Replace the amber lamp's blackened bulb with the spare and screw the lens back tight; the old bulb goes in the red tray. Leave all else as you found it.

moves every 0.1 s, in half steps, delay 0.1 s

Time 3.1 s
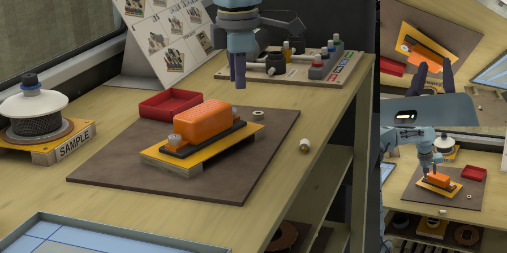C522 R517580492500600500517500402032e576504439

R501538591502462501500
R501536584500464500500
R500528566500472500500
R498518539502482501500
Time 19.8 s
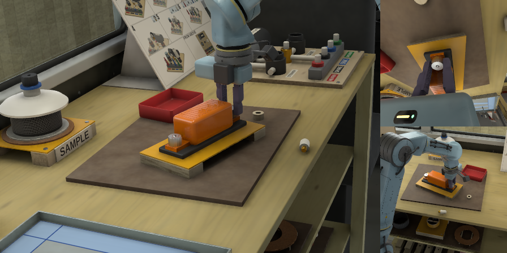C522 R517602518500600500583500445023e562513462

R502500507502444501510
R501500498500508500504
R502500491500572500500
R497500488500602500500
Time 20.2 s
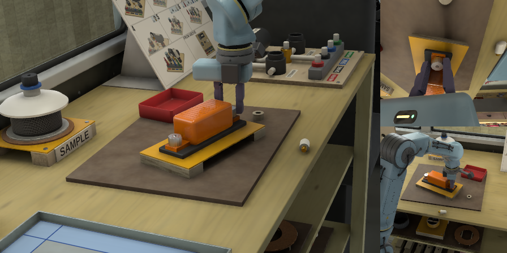C522 R518602519500600500591500459027e564514464

R496498489500604500500
R490500493500594500500e477500480
R492500497500576500500
R494500501500524500492
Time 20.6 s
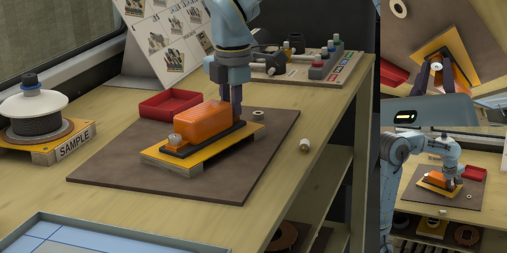C522 R516602517500600500542500409027e560513459

R504500505500456500500
R507500508500410500500
R507500510500396500500
R504500511500396500500
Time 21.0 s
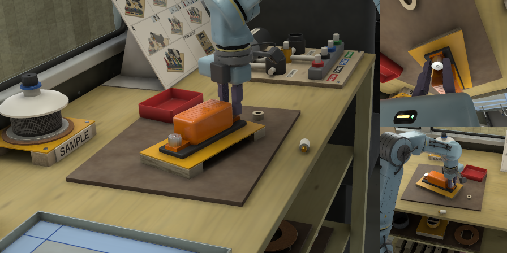C522 R517602518500600500571500429023e561513461

R503500510500416500494
R502500507500446500510
R501500498500510500504
R502500491500572500500
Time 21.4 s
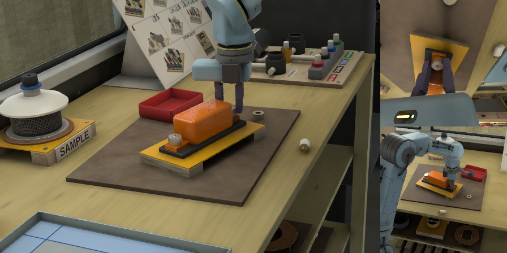C522 R518602520500600500596500472029e564514464

R497500488500600500500
R494500488500604500500
R492500491500594500500
R492500497500574500500
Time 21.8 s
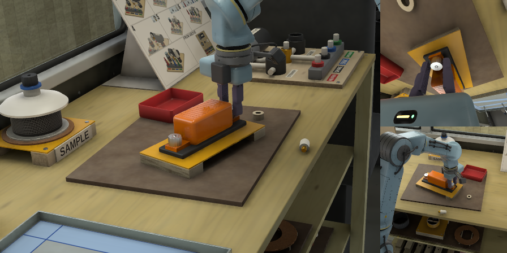C522 R517602517500600500554500416027e562513460

R496500502500524500492
R502500507500456500500
R507500508500410500500
R507500510501394498500e513500512
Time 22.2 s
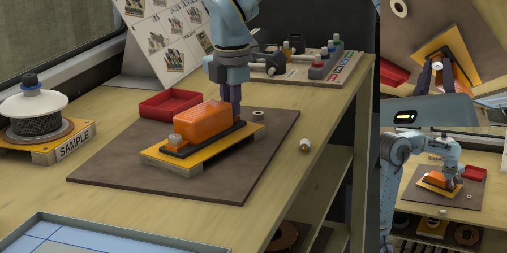C522 R517602518500600500555500417022e561513460

R504500511501396498500e510500513
R503500510500414500495e510502513
R502500507500436500500
R502500504500466500500
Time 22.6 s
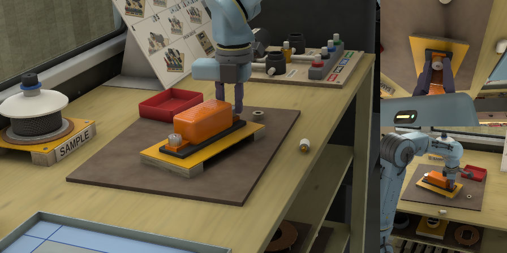C522 R517602519500600500596500471022e563513463

hold
hold
R501500496500544500510
R502502491500588500504
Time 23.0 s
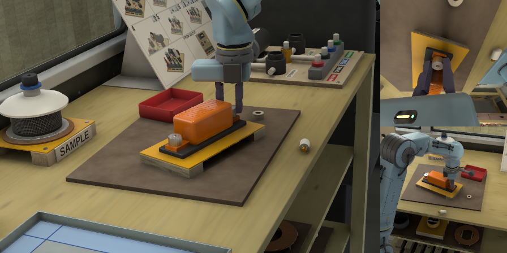C522 R518602520500600500597500477022e564514464

R498502489499606502500
R494500488499606502500
R492498491500594500500
R492500497500574500500
